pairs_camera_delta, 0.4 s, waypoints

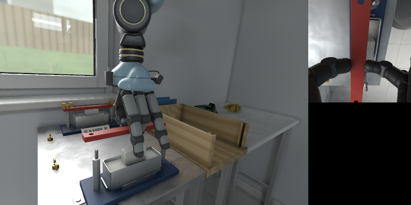R -63 75 407, -4 98 17, 59 17 -79, 20, tips 0 -26 157, 30 106 172, 0 18 160, -30 95 177. Camera 1147, 7 -97 -21

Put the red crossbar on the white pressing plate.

position x=+14 y=+13 z=-17 rotation rx=+1.0 ry=+0.0 rz=+0.2 grip=-15 thumb thumb_x=+0 thumb_y=+7 thumb_z=-3 index index_x=+0 index_y=+2 index_z=-2 middle middle_x=+0 middle_y=-12 middle_z=-6 ring ring_x=+0 ring_y=+0 ring_z=+0
